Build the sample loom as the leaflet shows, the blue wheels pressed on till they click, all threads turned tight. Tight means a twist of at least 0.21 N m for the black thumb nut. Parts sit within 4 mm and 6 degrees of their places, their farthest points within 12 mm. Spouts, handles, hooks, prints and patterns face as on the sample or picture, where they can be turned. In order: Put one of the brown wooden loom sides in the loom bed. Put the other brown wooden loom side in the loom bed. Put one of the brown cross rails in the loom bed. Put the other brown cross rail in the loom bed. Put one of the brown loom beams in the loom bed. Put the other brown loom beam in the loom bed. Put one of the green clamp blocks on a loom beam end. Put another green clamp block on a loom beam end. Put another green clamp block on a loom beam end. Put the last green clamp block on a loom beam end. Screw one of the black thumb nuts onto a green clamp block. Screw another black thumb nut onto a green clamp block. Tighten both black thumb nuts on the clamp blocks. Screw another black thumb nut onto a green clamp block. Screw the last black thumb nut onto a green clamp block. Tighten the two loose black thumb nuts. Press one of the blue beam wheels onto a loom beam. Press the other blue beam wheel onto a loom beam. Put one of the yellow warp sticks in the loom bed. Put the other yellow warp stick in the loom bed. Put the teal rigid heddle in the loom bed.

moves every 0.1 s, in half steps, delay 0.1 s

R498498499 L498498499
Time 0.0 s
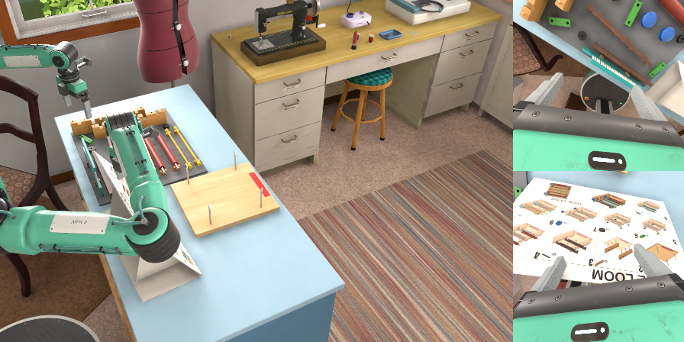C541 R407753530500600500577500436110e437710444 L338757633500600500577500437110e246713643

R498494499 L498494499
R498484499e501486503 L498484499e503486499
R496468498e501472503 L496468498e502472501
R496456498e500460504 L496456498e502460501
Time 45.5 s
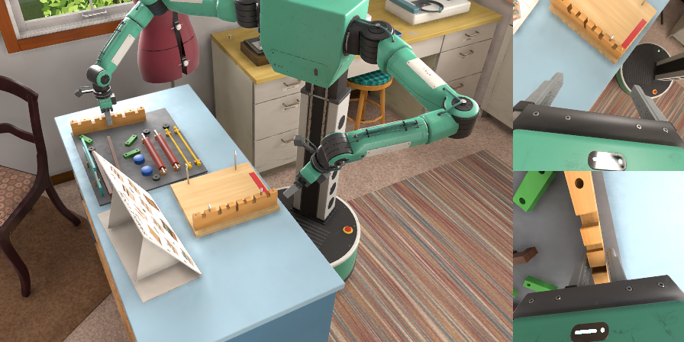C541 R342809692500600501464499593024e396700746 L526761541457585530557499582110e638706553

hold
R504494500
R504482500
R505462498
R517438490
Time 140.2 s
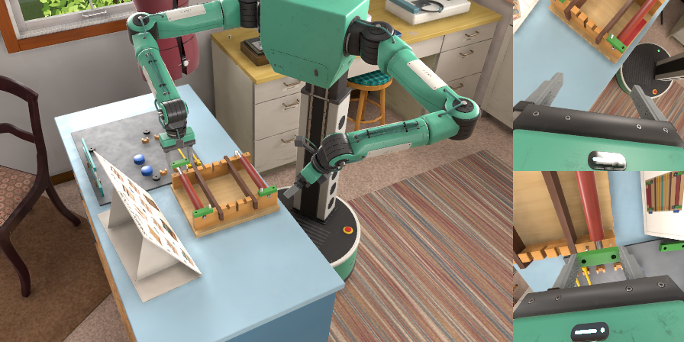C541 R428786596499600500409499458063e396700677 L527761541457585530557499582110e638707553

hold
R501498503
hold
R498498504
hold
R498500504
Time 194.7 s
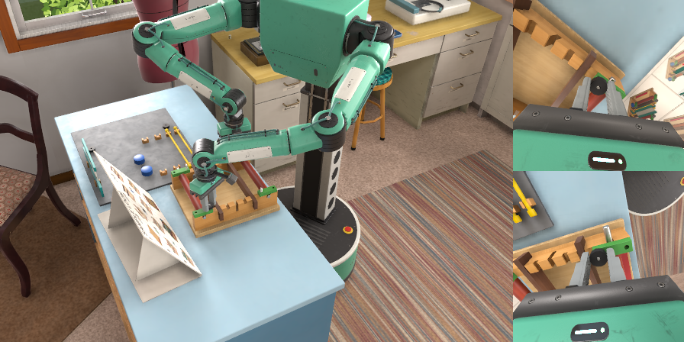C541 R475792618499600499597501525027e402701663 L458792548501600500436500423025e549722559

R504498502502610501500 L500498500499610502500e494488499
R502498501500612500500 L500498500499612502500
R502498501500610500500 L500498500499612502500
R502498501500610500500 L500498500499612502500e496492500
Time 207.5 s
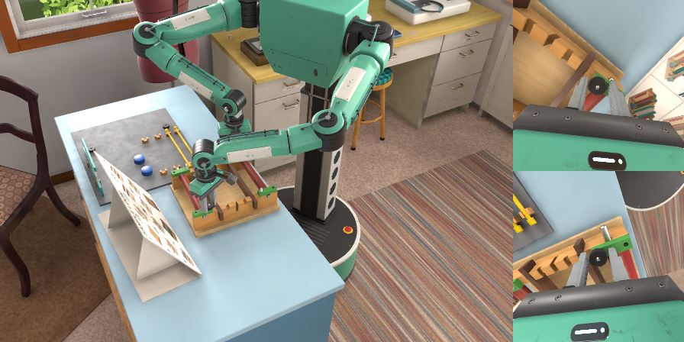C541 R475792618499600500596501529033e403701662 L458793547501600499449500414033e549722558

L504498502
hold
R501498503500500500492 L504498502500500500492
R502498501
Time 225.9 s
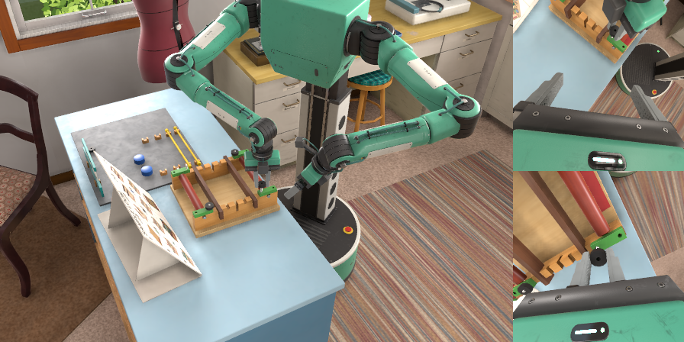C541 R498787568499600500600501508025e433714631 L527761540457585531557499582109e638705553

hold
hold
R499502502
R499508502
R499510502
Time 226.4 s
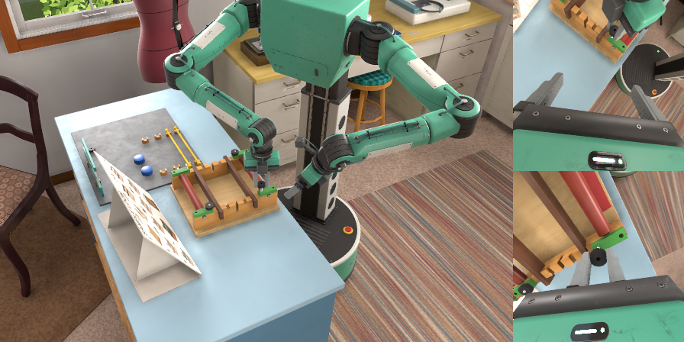C541 R498787568499600500600501508025e432714631 L527761540457585531557499582109e638705553

R500508504
hold
R499500506
R497498503
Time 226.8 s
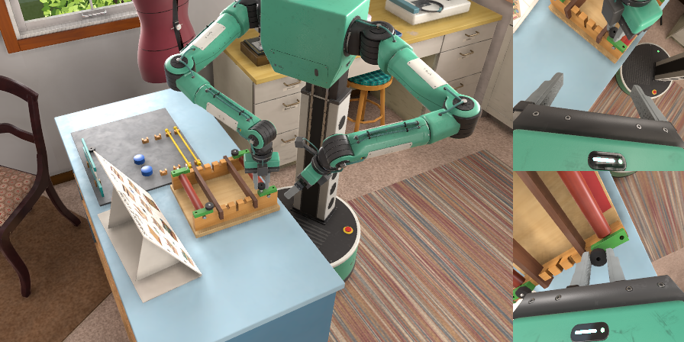C541 R498789568499600500600501508025e433715631 L527761540457585531557499582109e638705553

hold
R497498501
R500500500
hold
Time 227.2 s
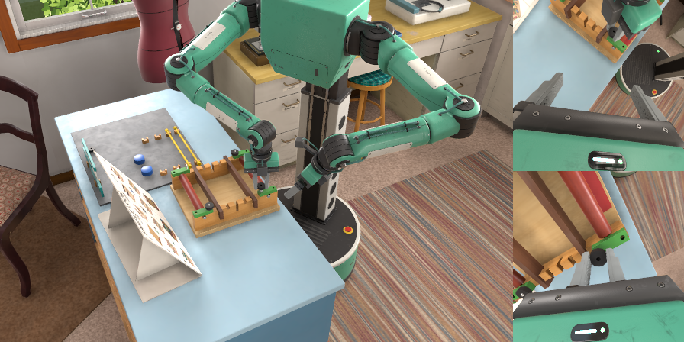C541 R498789568500600500600500508025e432715632 L527761540457585531557499582109e638705553

R502498501
R503498503
hold
R502498505
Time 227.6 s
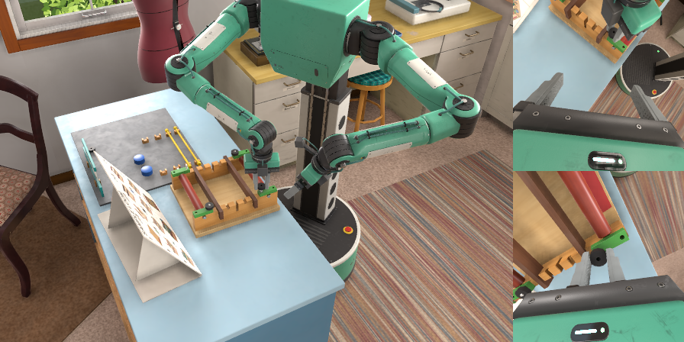C541 R498789568499600500600501508025e433715631 L527761540457585531557499582109e638705553

R499498506
R498500504500500500500
R499502502
hold
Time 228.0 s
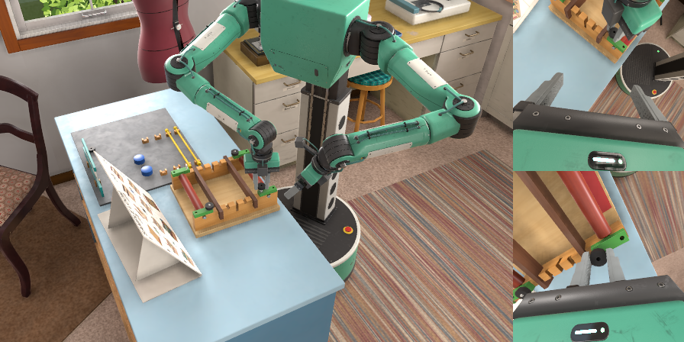C541 R498789568499600500600501508025e433715631 L527761540457585531557499582109e638705553

hold
hold
R498504504
R498510504e507500494
R499512502
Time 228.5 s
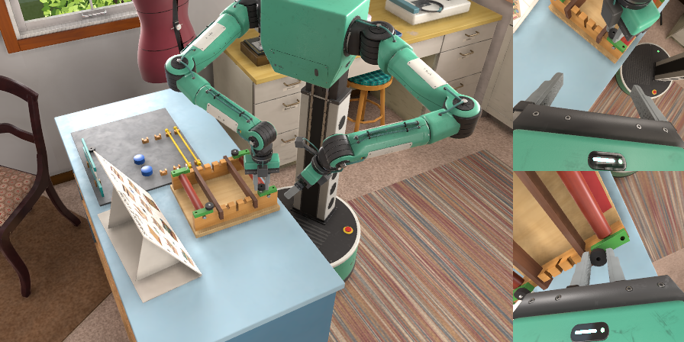C541 R498791568499600500600501508025e433716631 L527761540457585531557499582109e638705553

R499508502500506500500
R501504503500544500500
R501504503500586500500
R501504503500608500500
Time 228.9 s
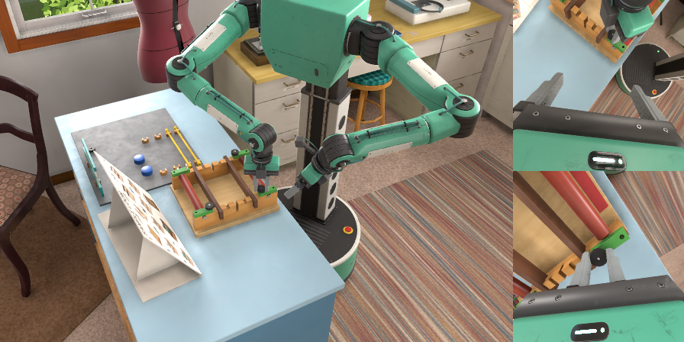C541 R498792568499600500599501486025e433716631 L527761541457585531557499582109e638705553

R499504502500612500500
R499504502500610500500e503518503
R499504502500610500500
R499504502500612500500
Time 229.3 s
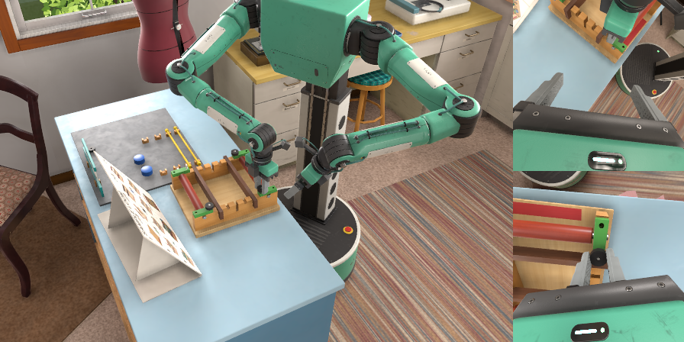C541 R498792568499600500558501419025e433720632 L527761541457585531557499582109e638705553

R499502502500612500500
R499502502500612500500
R499502502500612500500e507522505
R499502502500612500500
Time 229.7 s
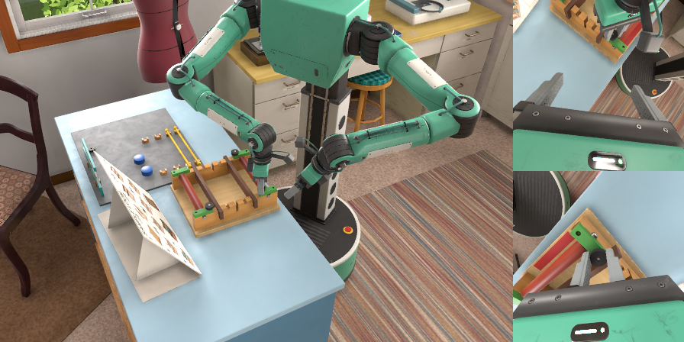C541 R498792568499600500480500402025e434726634 L527761540457585531557499582109e638705553

R499502502500610500500
R499502502500610500500
R499502502501612498500e506524507
R499502502501612498500
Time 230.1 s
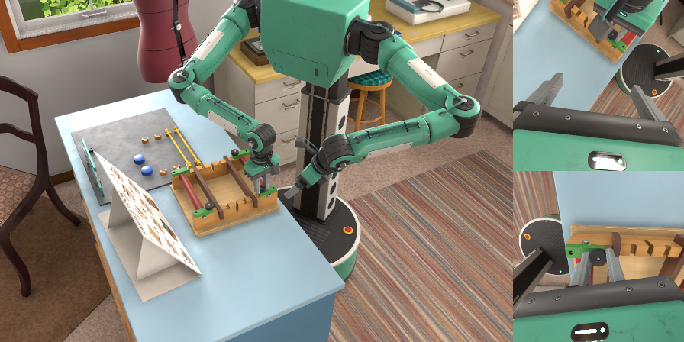C541 R498792568499600500415499448025e435731636 L527761540457585531557499582109e638705553

R499502502500612500500
R499502502501612498500
R499500502501612498500
R499500502500610500500e514530508
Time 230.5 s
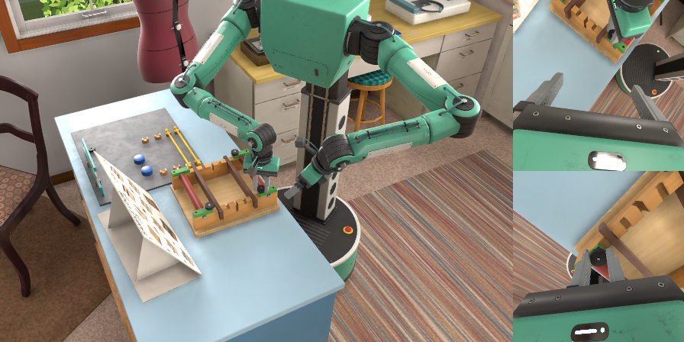C541 R498792568499600500404499527025e436736638 L527761540457585531557499582109e638705553

R498500504500610500500
R498500504501612498500
R498500504500612500500e518532510
R498500504500610500500
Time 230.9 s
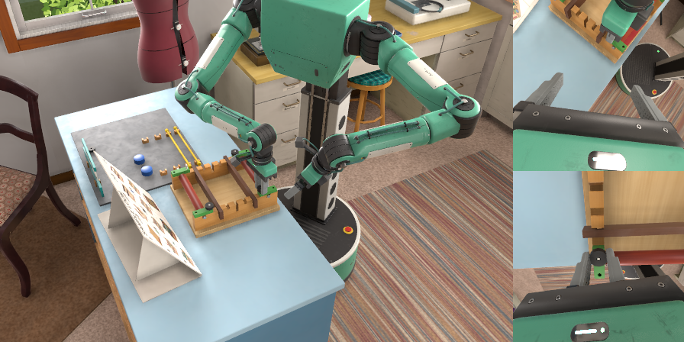C541 R498792568499600500454499589025e439744640 L527761540457585531557499582109e638705553

R499500502500610500500
R499500502500610500500
R499500502500604500500e524530510
R498500504500566500500
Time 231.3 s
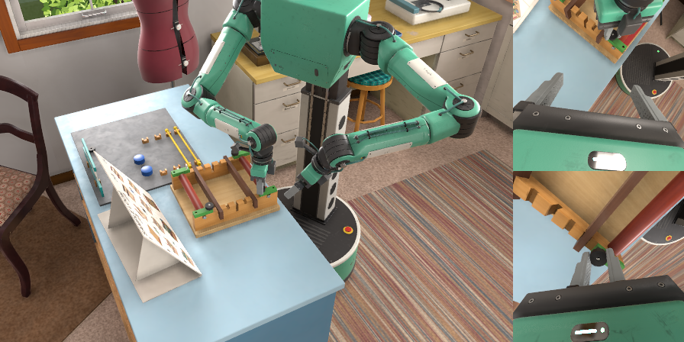C541 R498792569499600500533500594025e444751642 L527761540457585531557499582109e638705553

hold
hold
hold
R499500502500500500510
R499500502500500500508
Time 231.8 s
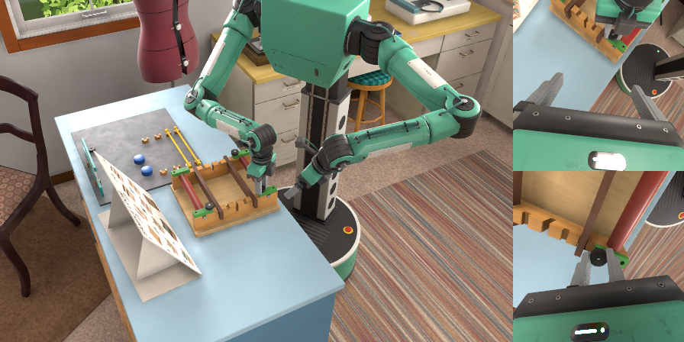C541 R498792569499600500551500586025e446753643 L527761540457585531557499582109e638705553

hold
hold
R500498504500474500500
R500496504500430500500
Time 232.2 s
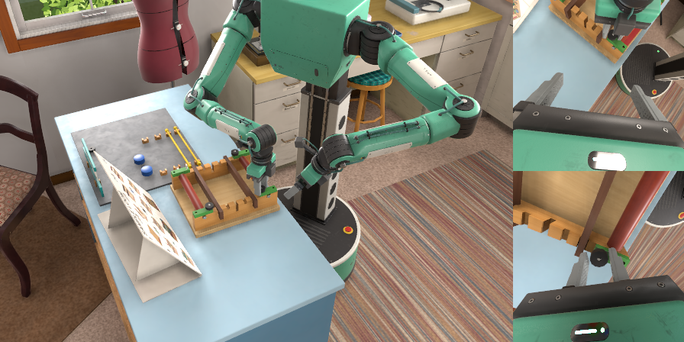C541 R498793568499600501551500586033e446753643 L527761540457585531557499582109e638705553

R499496502498400499500
R499498502498392499500e476460485
R499498502500390500500
R497498503500388500500
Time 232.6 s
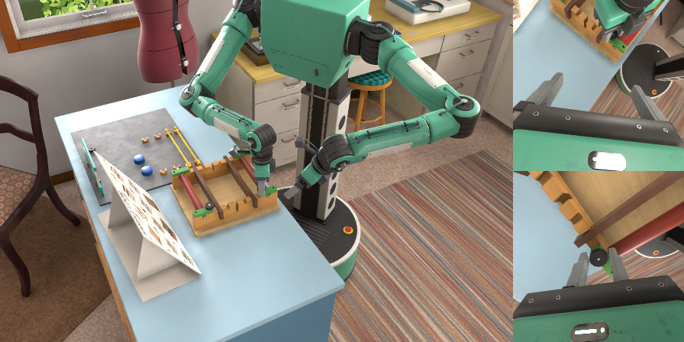C541 R498793568499600500489500599033e441747641 L527761540457585531557499582109e638705553

R498490504501414498500
R496472505500458500500
R482456512500484500500
R455444524500488500500e455470513
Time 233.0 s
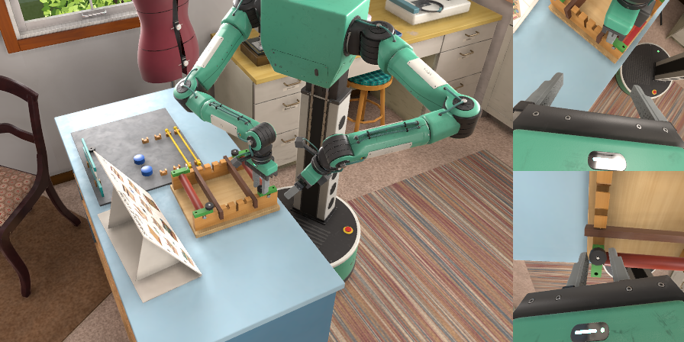C541 R497790569499600500435499576033e438741639 L527761540457585531557499582109e638705553

R429448539500484500500e436468533
R410462546500482500500e429476550
R403480550501480498500e430482561
R403492550501478498500
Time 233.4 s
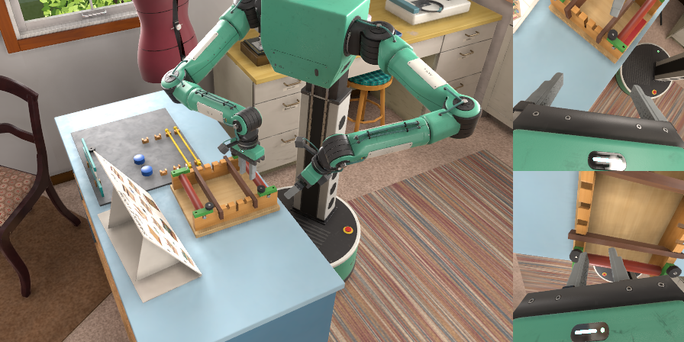C541 R484780575499600500426500568033e425736647 L527761540457585531557499582109e638705553

R403500550500476500507
R404506552502476501500
R402508551502478501500
R402510551500478500500
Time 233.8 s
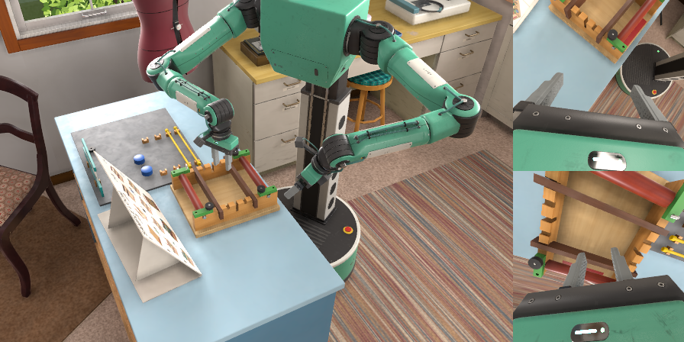C541 R463780586500600500416500554040e411733663 L527761540457585531557499582109e638705553

R403512550500478500500e454478576
R402512551500478500500
R403512550499478502500
R404514550500478500500
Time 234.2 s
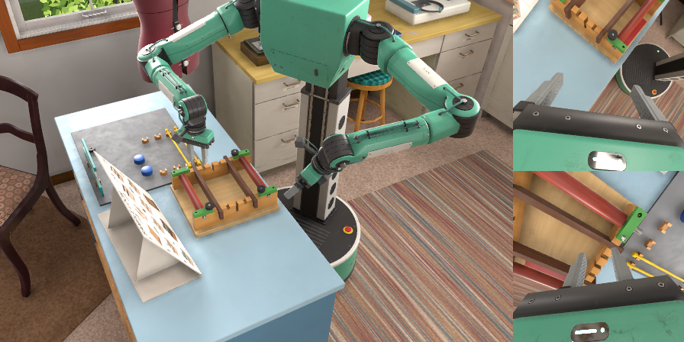C541 R441782596500600500408500539040e401729680 L527761540457585531557499582109e638705553

R404514550500478500500
R403514550500478500500
R403512550500476500500
R403512550499476502500e486476557
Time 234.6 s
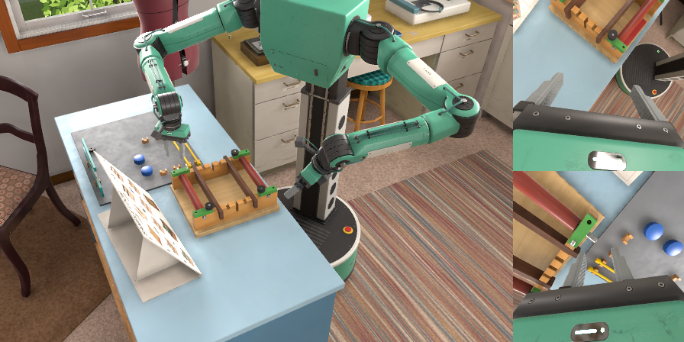C541 R420786607500600500403500523040e396726697 L527761541457585531557499582109e638705553

R404512550499478502500
R404512550500478500500
R404514550500478500500
R403512548500478500500
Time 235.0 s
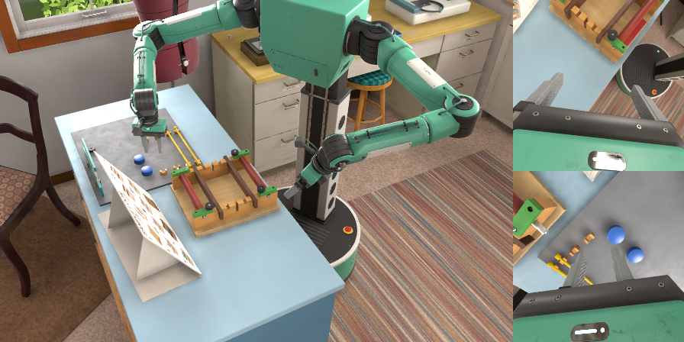C541 R399789618500600500400500506040e394721710 L527761541457585531557499582109e638705553

R403512550500476500500
R404512550499476502500
R404514550499478502500e498490519
R405512549499478502500e498488514
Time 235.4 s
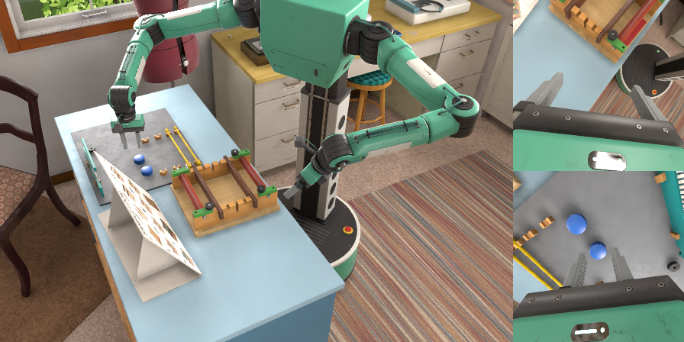C541 R378792628500600500401500488040e393719718 L527761541457585531557499582109e638705553

R405512549499478502500
R405514549500476500500
R405516549502476501500
R405516549499478502500
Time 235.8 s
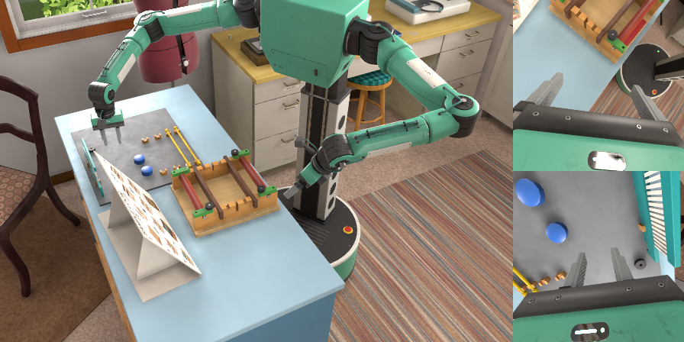C541 R357795639501600501404501471040e393717721 L527761541457585531557499582109e638705553

R413516545499480502500
R422516540499480502500
R441516531499484502500
R465514520502492501500
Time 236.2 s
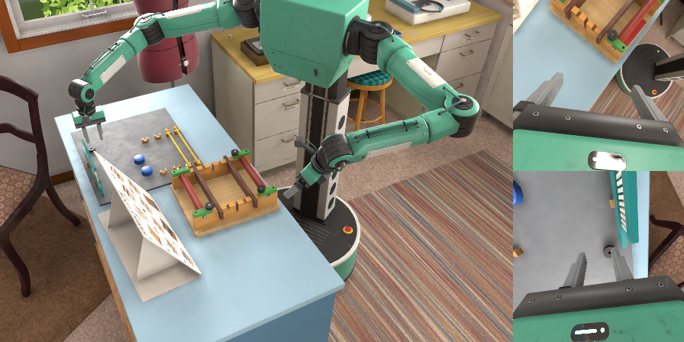C541 R337799649501600500410501457040e393719719 L527761541457585531557499582109e638705553

R485508509502496501500
R496502505
hold
hold
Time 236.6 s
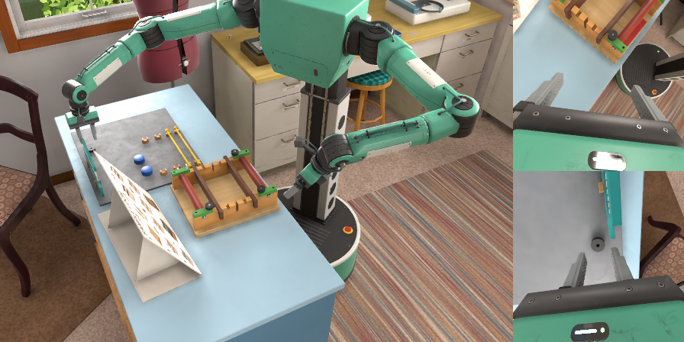C541 R332801652501600501412501453040e393720716 L527761541457585531557499582109e638705553

hold
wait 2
R505496498
hold
hold
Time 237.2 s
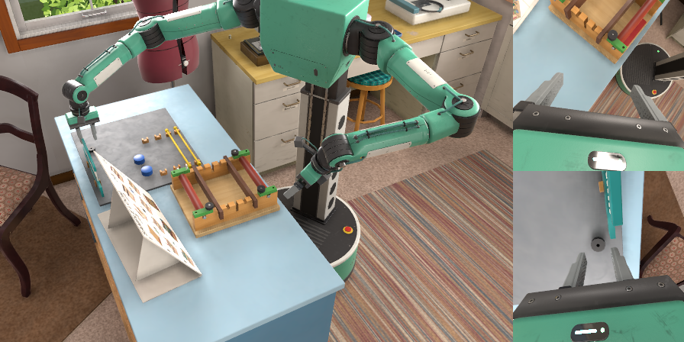C541 R332801651501600501412501453040e393720716 L527761541457585531557499582109e638705553

hold
R502512501499500502500e500500489
R501526503
R501540503
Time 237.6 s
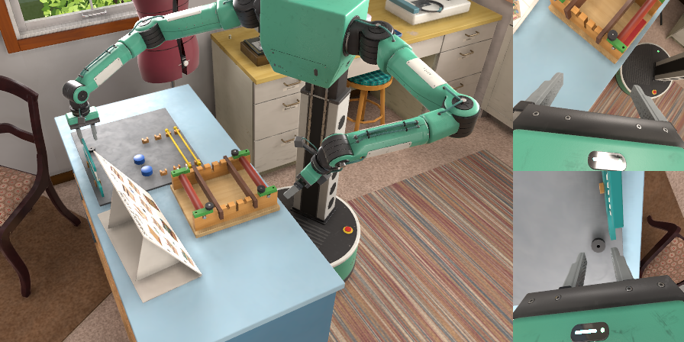C541 R333803651500600501412501453040e393720716 L527761541457585531557499582109e638705553

R504548502
R504540500
R502524501
R502512501
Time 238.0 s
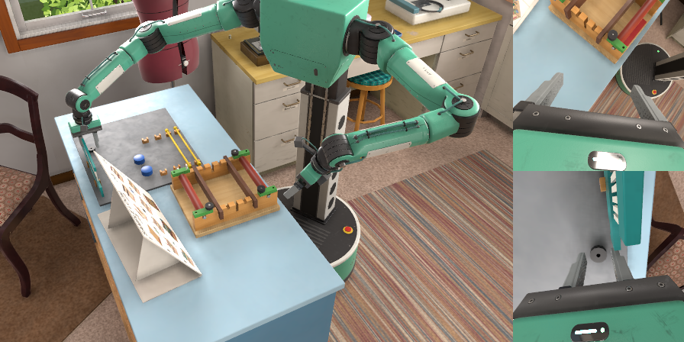C541 R332812651500600501412500453040e395724713 L527761541457585531557499582109e638705553

hold
R502498501
R502498501500500500460
hold
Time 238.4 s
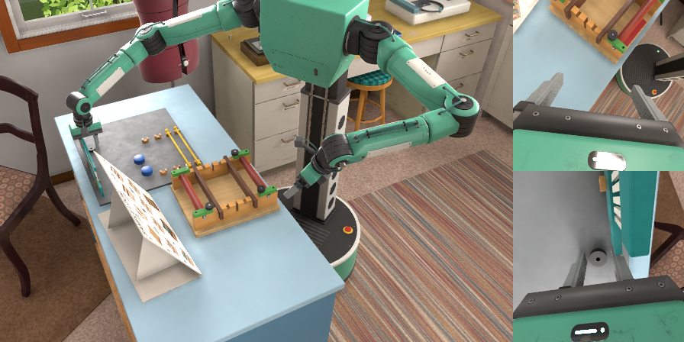C541 R332814651500600501412500453040e395725712 L527761541457585531557499582109e638705553

hold
hold
R504494502
R504480502
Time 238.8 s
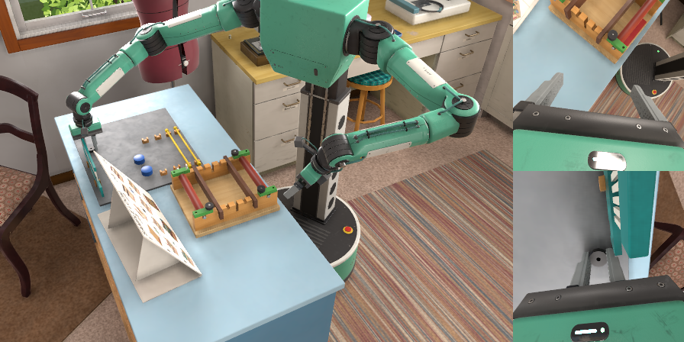C541 R332814651500600501412501453025e395725712 L527761541457585531557499582109e638705553

R504462502
R512436497499494502500
R524420489500484500500
R540434482500474500500
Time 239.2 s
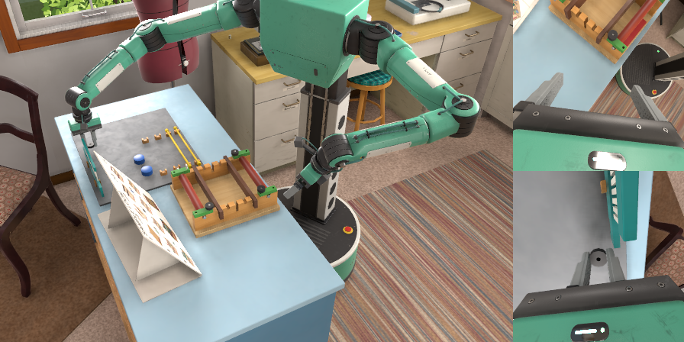C541 R333807651499600501413500451025e394722716 L527761541457585531557499582109e638705553

R552462475498466499500
R558484471500462500500e499492506
R558490472501462498500e498492499
R560490471501462498500
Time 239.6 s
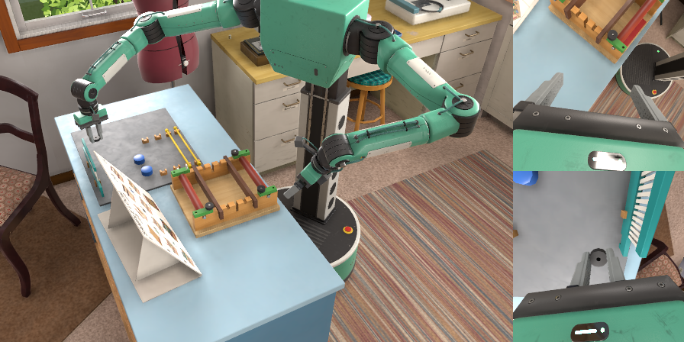C541 R343797646499600500426500432025e393717721 L527761541457585531557499582109e638705553

R560488471500462500500
R559488473500464500500
R559488473498464499500
R558490471498462499500
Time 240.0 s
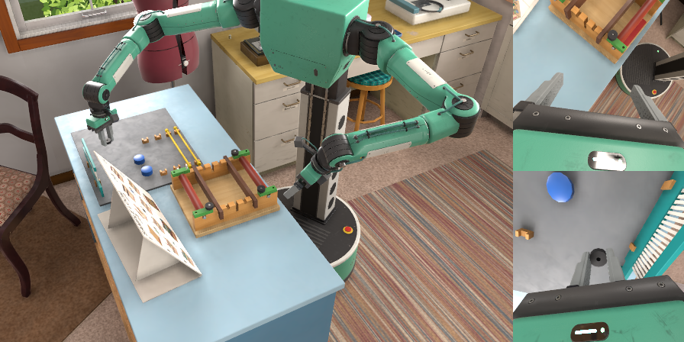C541 R355795639499600501448500415025e393716721 L527761541457585531557499582109e638705553

R558490471500462500500
R558490471501462498500
R559490473501462498500
R559488473500462500500e498498480
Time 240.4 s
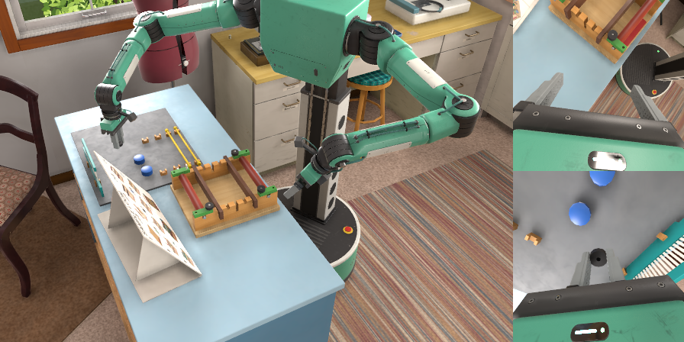C541 R368793633500600501474500403025e393717720 L527761541457585531557499582109e638705553

R558488472500464500500
R558488472498464499500
R559490473498462499500
R558490472500462500500
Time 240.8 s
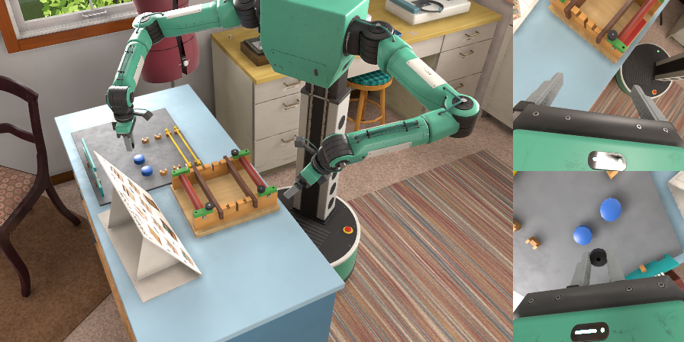C541 R380792626500600500502500400025e393717716 L527761541457585531557499582109e638705553

R558490472500462500500
R558488471500462500500
R558488472500464500500
R558490472500464500500
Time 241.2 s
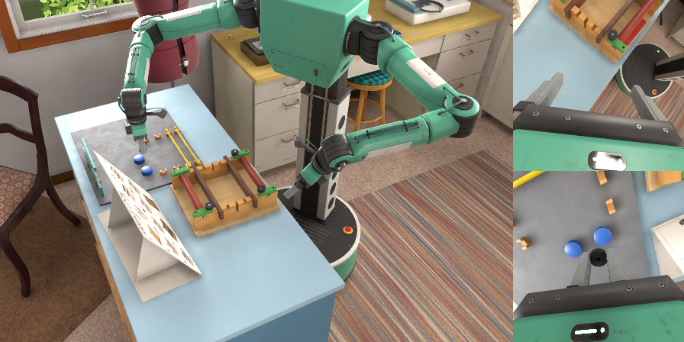C541 R392790620500600500531501405025e393718711 L527761541457585531557499582109e638705553

R558490472500462500500e501500461
R558490472500462500500
R559488473498462499500
R559490473499462497500
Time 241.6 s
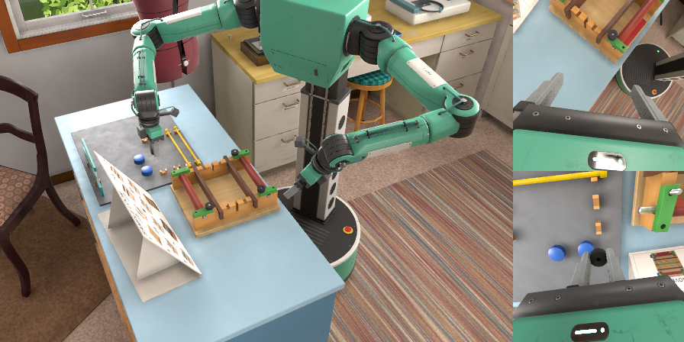C541 R405788613499600501556501417025e393718704 L527761541457585531557499582109e638705553

R557490474501464498500
R558490472500464500500
R558490472500462500500
R558490472500462500500
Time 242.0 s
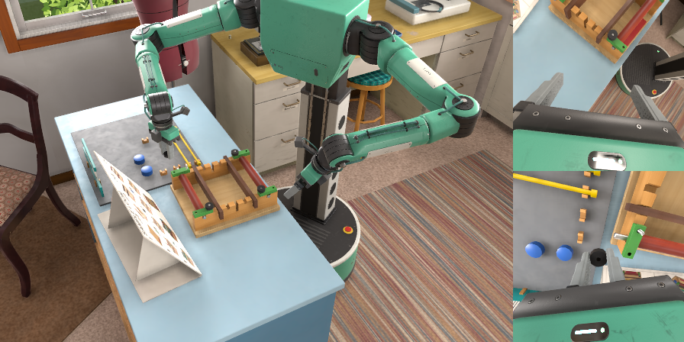C541 R417786607500600501577500436025e394720696 L527761541457585531557499582109e638705553

R558490472500464500500
R551492476498466499500
R543498481498472499500
R526506489500482500500
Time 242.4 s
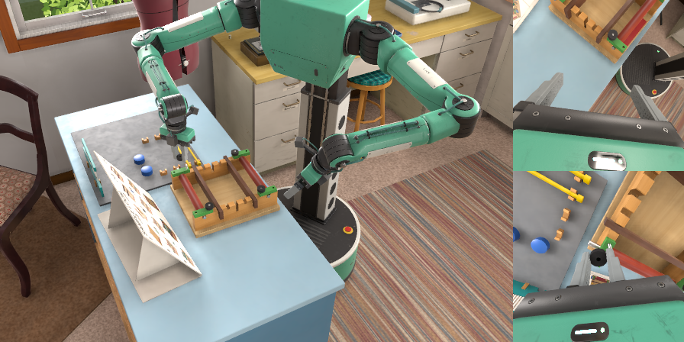C541 R429784601500600501591500459025e396721687 L527761540457585531557499582109e638705553

R513512495500490500500e506500481
R504510500
hold
hold
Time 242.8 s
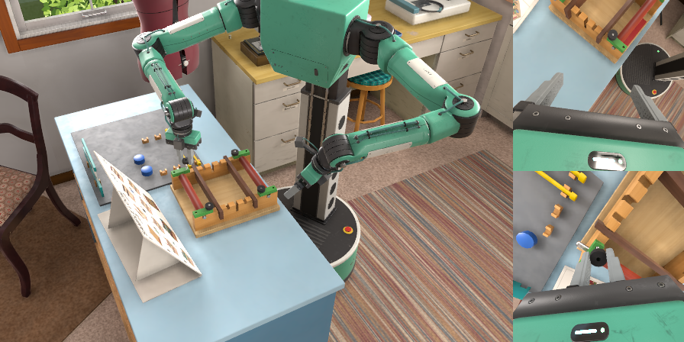C541 R433786598500600501595500468025e397721684 L527761540457585531557499582109e638705553

hold
hold
hold
R498500504
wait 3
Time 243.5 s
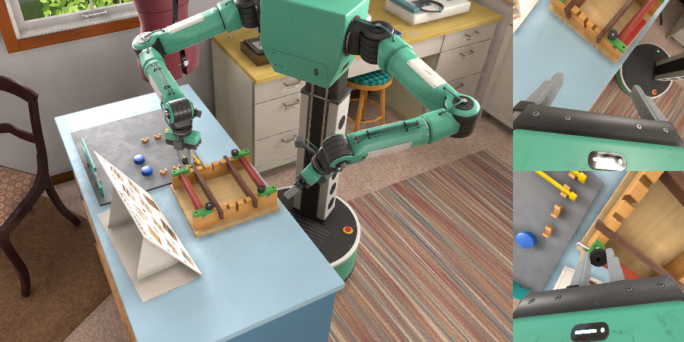C541 R433787599500600501595500468025e397721684 L527761540457585531557499582109e638705553

R499504502
R499508502499500502500
R501510503
R501508503
R500504504
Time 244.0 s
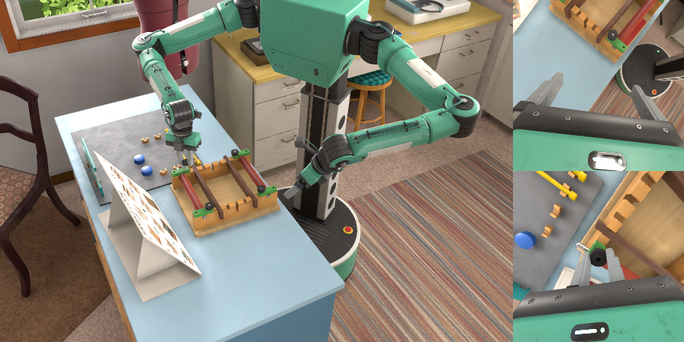C541 R432788599499600500595501468025e398722684 L527761540457585531557499582109e638705553

hold
R500500504
R498500504
R497498501
R498498499
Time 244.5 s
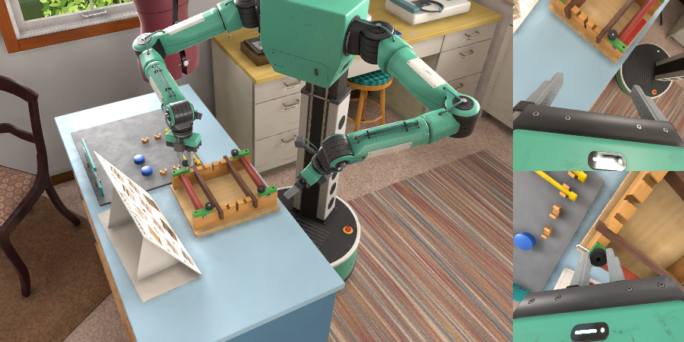C541 R432789599499600500595501468025e398722684 L527761540457585531557499582109e638705553

R501498498
R503498499
R504500502
hold
